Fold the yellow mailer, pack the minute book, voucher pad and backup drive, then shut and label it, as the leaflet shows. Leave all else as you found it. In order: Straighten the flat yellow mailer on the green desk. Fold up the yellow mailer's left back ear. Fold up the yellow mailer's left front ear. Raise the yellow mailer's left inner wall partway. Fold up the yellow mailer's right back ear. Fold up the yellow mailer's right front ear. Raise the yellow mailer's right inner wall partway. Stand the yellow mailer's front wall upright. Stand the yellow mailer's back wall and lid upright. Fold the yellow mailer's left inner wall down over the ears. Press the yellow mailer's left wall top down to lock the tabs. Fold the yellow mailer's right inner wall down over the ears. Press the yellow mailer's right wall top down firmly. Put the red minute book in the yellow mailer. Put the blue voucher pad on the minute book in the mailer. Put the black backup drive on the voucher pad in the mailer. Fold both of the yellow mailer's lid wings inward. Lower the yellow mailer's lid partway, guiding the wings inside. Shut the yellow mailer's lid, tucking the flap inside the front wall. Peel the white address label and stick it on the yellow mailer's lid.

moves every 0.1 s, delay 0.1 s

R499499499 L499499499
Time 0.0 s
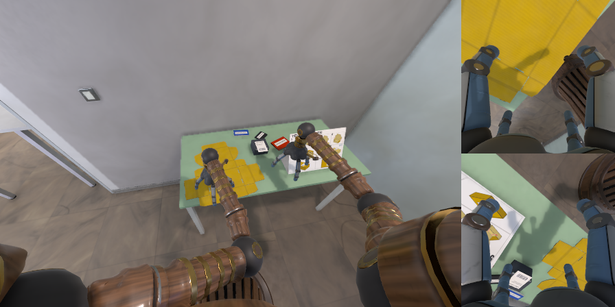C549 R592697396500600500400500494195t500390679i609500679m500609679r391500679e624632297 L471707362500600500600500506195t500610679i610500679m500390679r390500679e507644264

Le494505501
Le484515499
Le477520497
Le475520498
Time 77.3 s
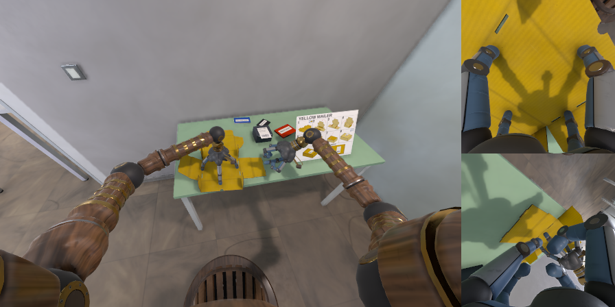C549 R552681390431573497427431497014t500500678i534500632m500534632r466500632e627633292 L479698392500600500507500400195t500610679i610500679m500390679r390500679e399621325

R511504514
R504501505 Lt500494502
Lr504499502
R499501499500500500500
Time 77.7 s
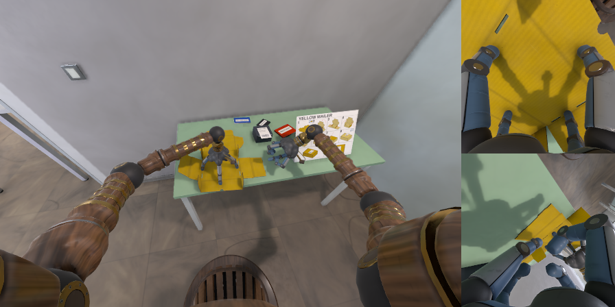C549 R558683397432573495427432495014t500500678i534500632m500534632r466500632e626630298 L479698391500600500507500400195t500610679i610500679m500390679r390500679e399621325

R499501500
Lt500495502i495498503
R499505500
R498516500
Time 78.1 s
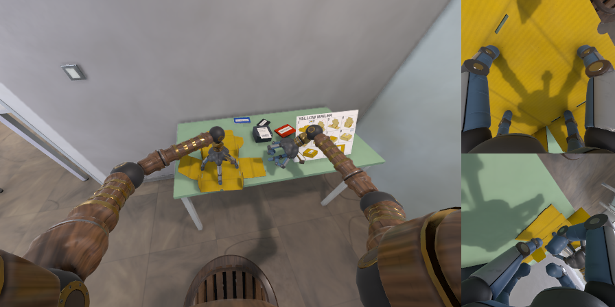C549 R558684397432573495427431494014t500500678i534500632m500534632r466500632e626630298 L479698391500600500507500400195t500610679i610500679m500390679r390500679e399621325

R496524499
R495525499 Lt500495501
R495522500 Li496498501
R494519500e495503502
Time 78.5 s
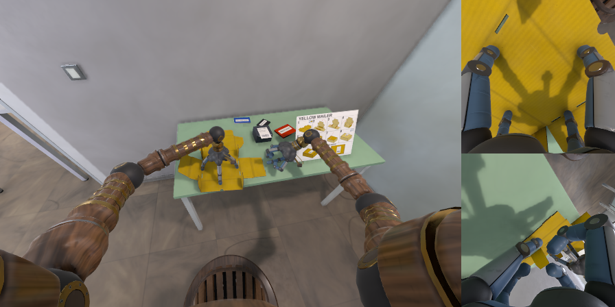C549 R557692397431573495428431495014t500500678i534500632m500534632r466500632e623633298 L479698392500600500507500400195t500610679i609500680m500390679r390500679e399621325

R493515499 Lm502504502
R493508500
R492503499
R493501499
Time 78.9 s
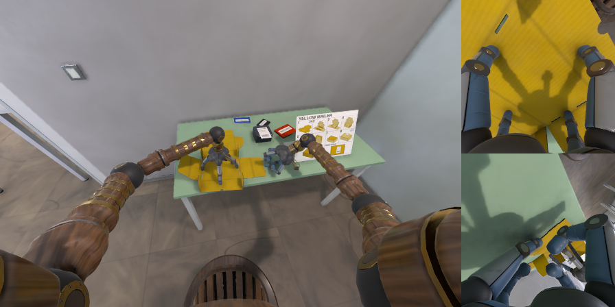C549 R554699397432573495428431494014t500500678i534500632m500534632r466500632e621635298 L479698391500600500507500400195t500610679i610500679m500391679r390500679e399621325

R495500500 Li496499501
Lr505499502
R497500500
Lt500495502
hold
R497499500
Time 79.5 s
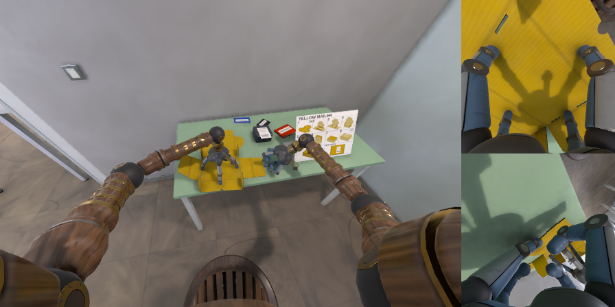C549 R553699397432573495427432495015t500500679i534500632m500534632r466500632e620635299 L479698392500600500507500400195t500610678i610500679m500390679r390500679e399621325

R496497500
R496494500 Li496499502
R496491500
R494488500
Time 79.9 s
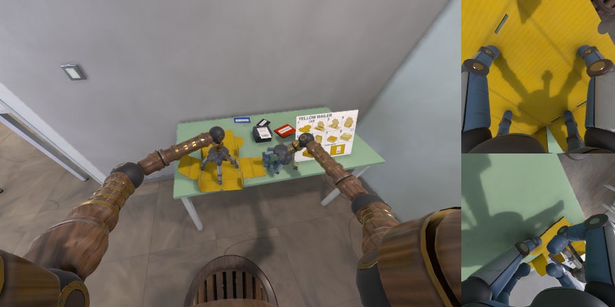C549 R553697396432573495427432495017t500497680i534500632m500534632r466500632e621635298 L478698392500600500507500400195t500610678i610500679m500390679r390500679e398621325

R492486499t500504498
R490485499
R488486499t500506497 Lt500494503
R486487499t500507497 Lm502503501r505499501
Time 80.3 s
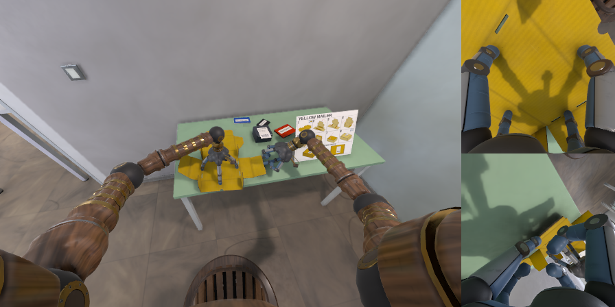C549 R551691396432573495427432495018t500497680i534500632m500534632r466500632e622634298 L478698392500600500507500400195t500610679i610500679m500390679r390500679e398621325

R486490499t500506497
R487494499t500505497
Rt500503498e500498503
Lr504499502
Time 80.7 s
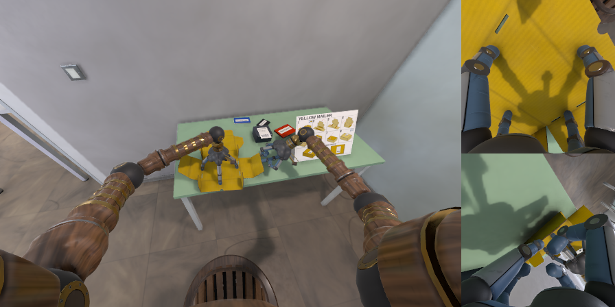C549 R548687396432573495427432495009t500506675i534500632m500534632r466500632e622633299 L478698392500600500507500400195t500610679i610500679m500390679r391500678e398621325

R496501500t500498501 Lt500495502
Rt500497502
Rt500496502
R501502500t500495503
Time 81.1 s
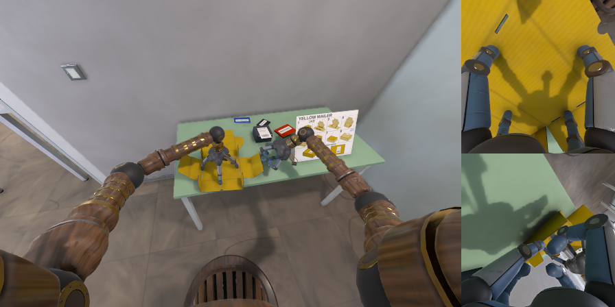C549 R548686396432573495427432495008t500507675i534500632m500534632r466500632e623632299 L478698392500600500507500400195t500610679i610500679m500390679r391500679e399621325

R512503501t500494503 Lt500496501
R520507502t500493504
R521514502t500497502 Lm501504501
R514521501
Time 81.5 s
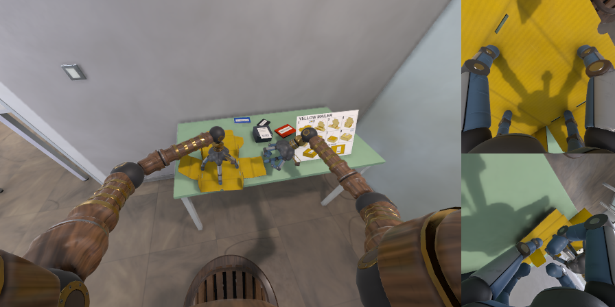C549 R554689397432573495427431494015t500499679i534500632m500534632r466500632e623632298 L479698392500600500507500400195t500610679i610500679m500390679r391500679e399621325

R505525500t500501499
R494522499
R482512499e494503503
R477499499 Lm501503502
